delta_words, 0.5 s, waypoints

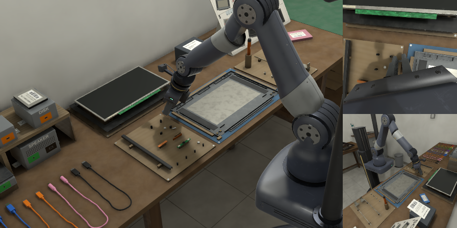R -83 971 1303, -39 91 16, 38 0 93, 13. Camera 1816, -4 60 80, 100 7 0

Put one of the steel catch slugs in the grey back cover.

R right 86 away 84 cw 9 close 3
